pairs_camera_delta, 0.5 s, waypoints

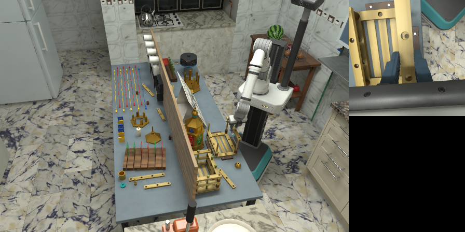R 395 72 1790, -5 54 84, 98 -13 14, 21. Base. Camera 1369, 0 -77 -64

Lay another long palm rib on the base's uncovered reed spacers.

position x=+1 y=+9 z=+8 rotation rx=-0.5 ry=-0.3 rz=+0.4 grip=-8 | base forward=+0 left=+0 turn_left=+0.0
